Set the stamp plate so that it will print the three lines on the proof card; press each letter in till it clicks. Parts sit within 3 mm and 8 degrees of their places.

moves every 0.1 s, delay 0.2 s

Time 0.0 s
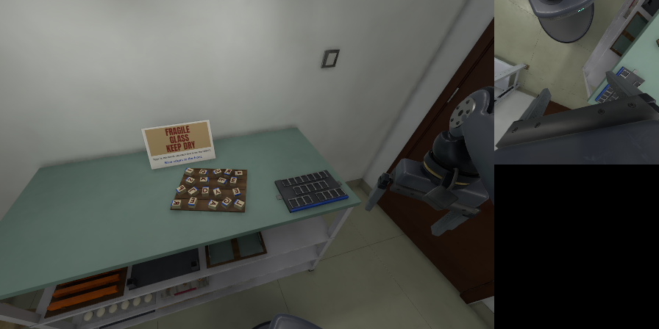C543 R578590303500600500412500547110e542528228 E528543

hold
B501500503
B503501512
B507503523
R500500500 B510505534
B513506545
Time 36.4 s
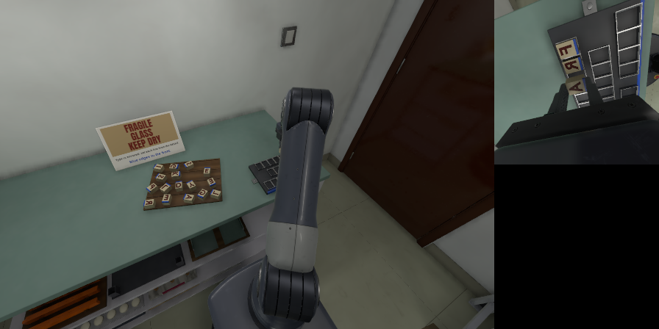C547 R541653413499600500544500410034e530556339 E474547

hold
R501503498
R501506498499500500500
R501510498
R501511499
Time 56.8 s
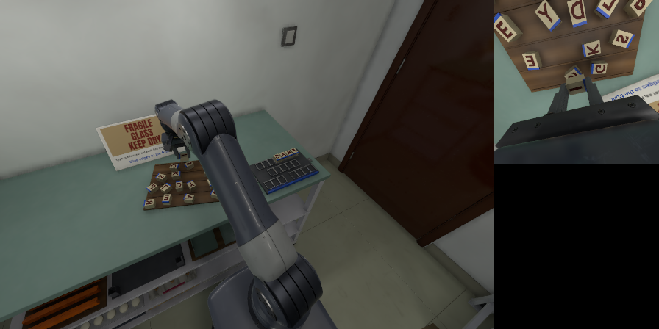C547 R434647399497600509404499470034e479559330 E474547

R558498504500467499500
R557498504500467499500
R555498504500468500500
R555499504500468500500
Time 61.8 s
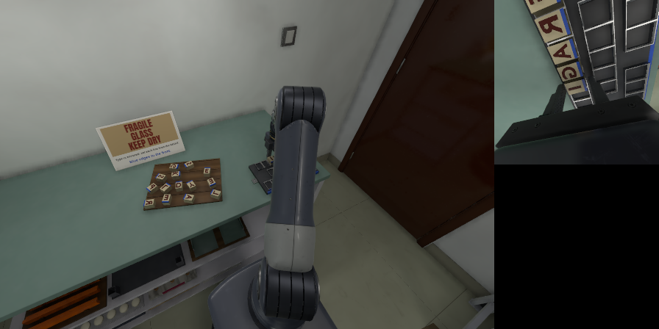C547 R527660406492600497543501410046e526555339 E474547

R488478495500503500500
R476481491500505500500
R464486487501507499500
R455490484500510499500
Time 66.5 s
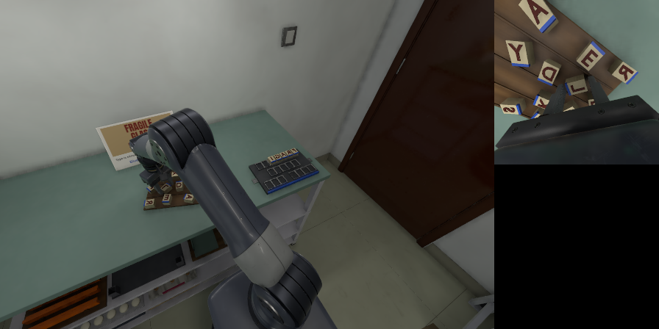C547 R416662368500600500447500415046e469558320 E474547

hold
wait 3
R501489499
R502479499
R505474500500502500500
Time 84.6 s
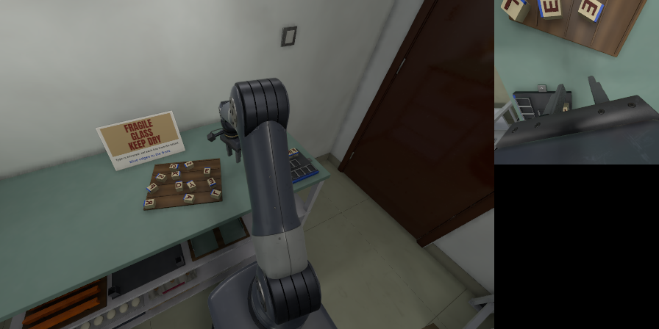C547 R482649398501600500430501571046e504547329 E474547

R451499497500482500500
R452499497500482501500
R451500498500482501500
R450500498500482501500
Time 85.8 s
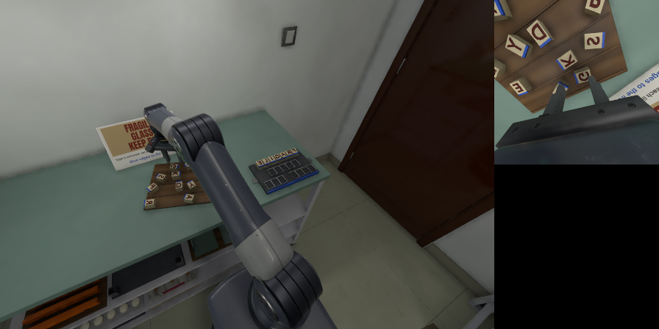C547 R419652396500600500400500505046e472569333 E474547

hold
hold
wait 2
R502499499
R503499500
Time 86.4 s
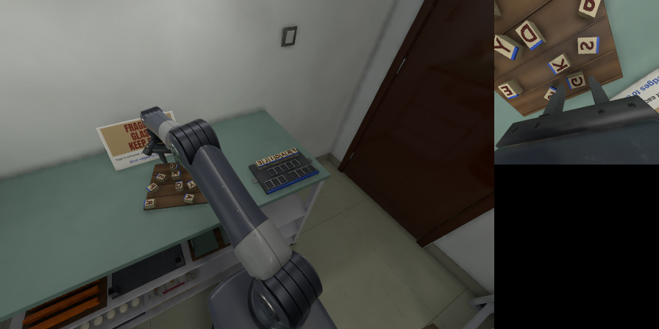C547 R416655396500600500400500503046e469573334 E474547

hold
hold
hold
R501504500
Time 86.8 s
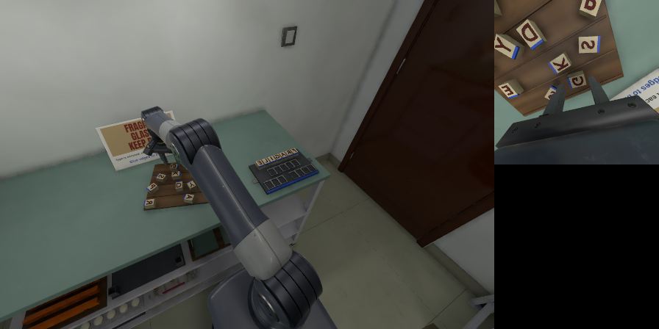C547 R417655396500600500400500503046e469573334 E474547

R501510500
R501513500
R501513500
R501509500
R501505500
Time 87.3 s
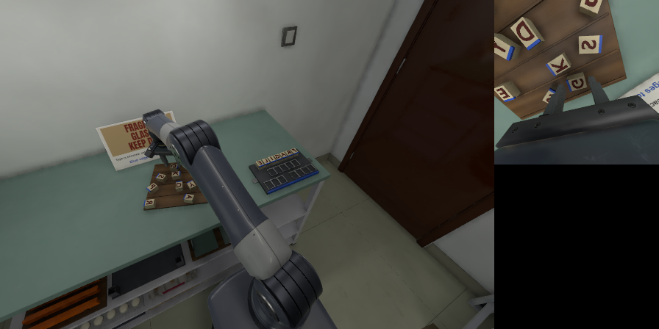C547 R417659396500600500400500503046e469575335 E474547

R501502500
hold
R501499499500500501478
hold
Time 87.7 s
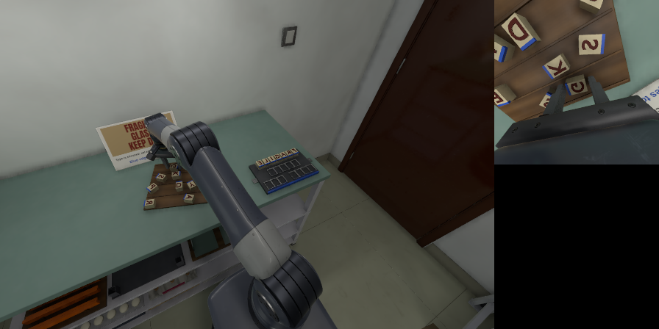C547 R417662397500600500400500503046e468576336 E474547

hold
hold
hold
hold
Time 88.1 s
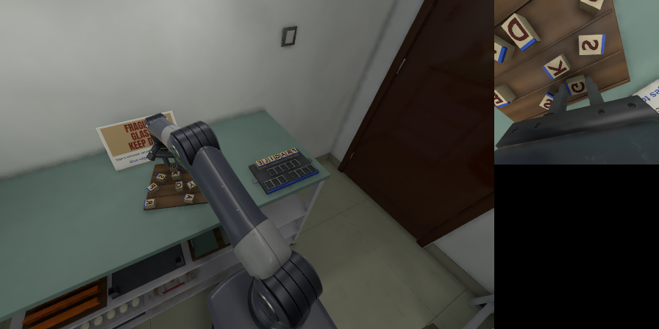C547 R417662396499600500400499503035e468576335 E474547

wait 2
R501488499
R502478499
R507473500500501500500
R516475501500503500500
R533480502500506500500
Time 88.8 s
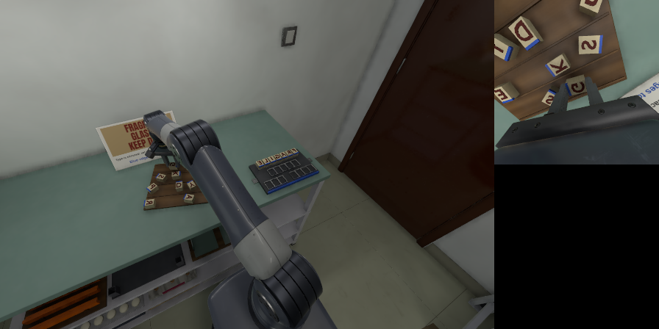C547 R417657396499600500400499503034e469573335 E474547

R549485502500509500500
R560490503500511500500
R563493503500512500500
R564495503499514500500
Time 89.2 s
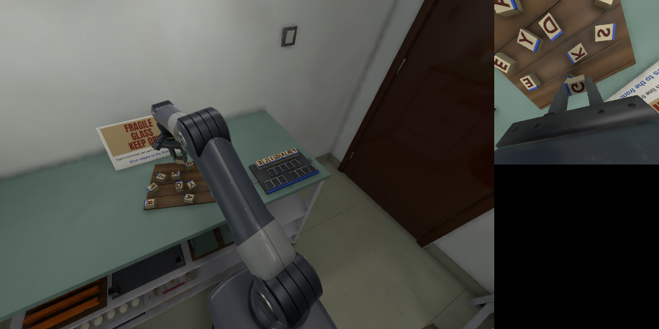C547 R430649397499600500401499511034e477563333 E474547

R564496503500515499500
R565497503500516499500
R564497503500516500500
R563497503500516500500
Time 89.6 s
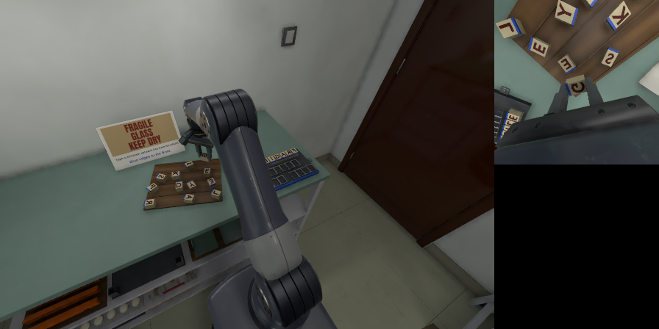C547 R457647399499600500405499531034e492553330 E474547

R564498503500516499500
R565499503500517499500
R564499503500517500500
R564500503500516500500
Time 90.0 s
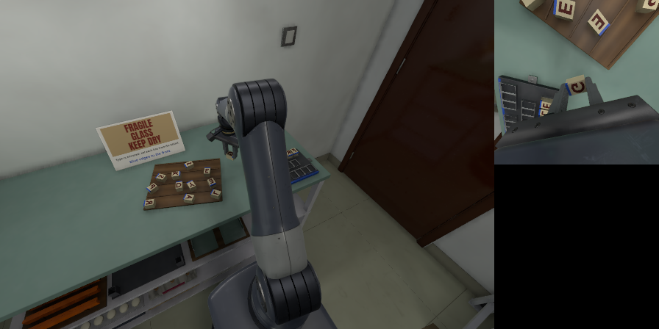C547 R485646400499600500416499554034e505547329 E474547

R564500503500516499500
R564501502500515499500
R564502502500515499500
R563503503500514500500
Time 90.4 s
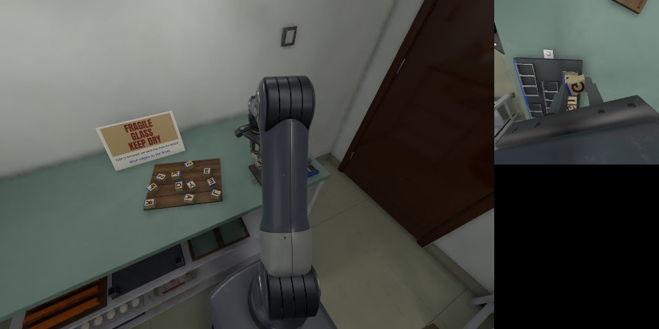C547 R512646402499600500432499573034e517546329 E474547

R561504503500512500500
R555506502500510499500
R545509502500508499500
R530510501500505499500
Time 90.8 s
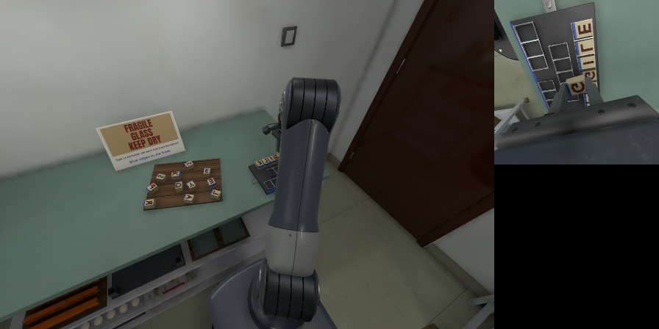C547 R539648403499600500448499585034e529548331 E474547

R517511500500503500500
R507507500
hold
hold
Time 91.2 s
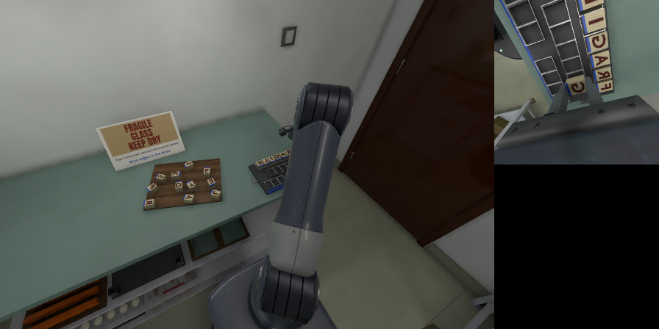C547 R554652404499600500456500590034e536552333 E474547

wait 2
R499499499
R498499498
hold
R499499499
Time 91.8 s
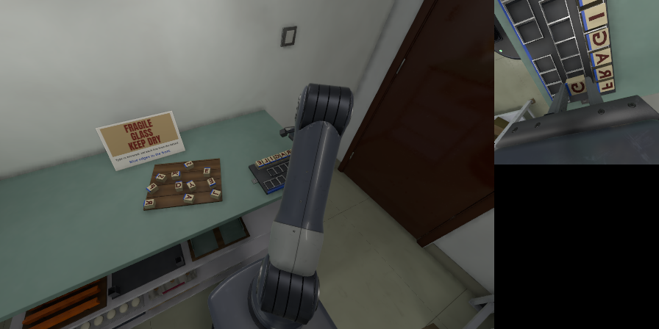C547 R554653404499600500456500590034e536552334 E474547

hold
hold
R500503500500501499500
R501507500
R501510499
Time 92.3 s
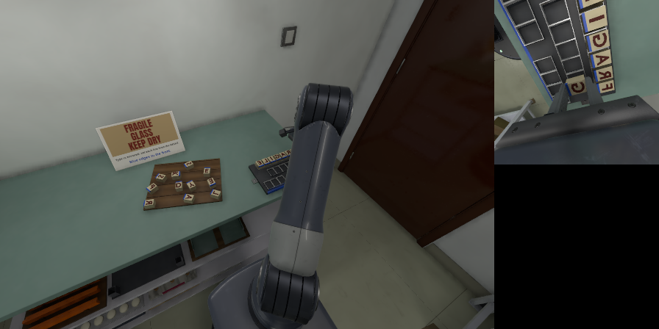C547 R553653403499600500456500590034e536552334 E474547

R501511499501500500500
R500510499
R500509499
R500510499
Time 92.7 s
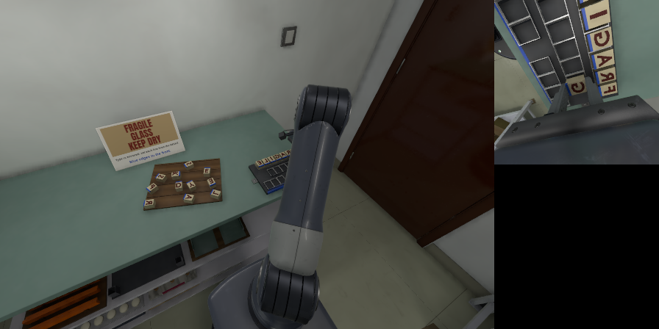C547 R554657404500600500457500590034e536553335 E474547

R499512499
R499514499
R499519498
R499520498
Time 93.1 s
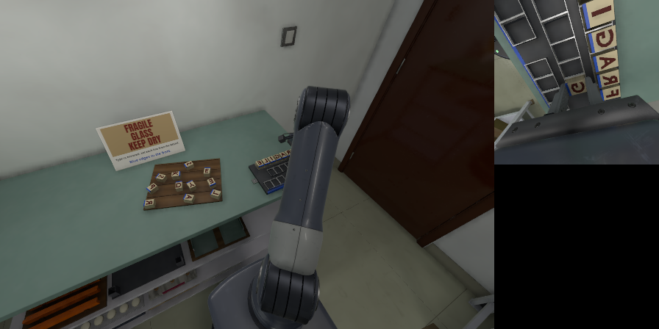C547 R554660404500600500457500590034e536554336 E474547

hold
hold
R500510498
R500502498
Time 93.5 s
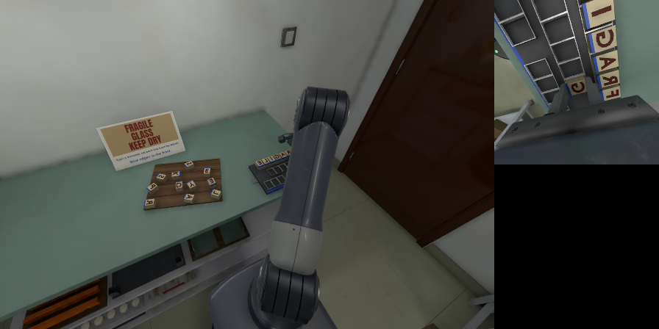C547 R554660404500600501457499590034e537555337 E474547

R500500498
R500500498499500500512
hold
hold
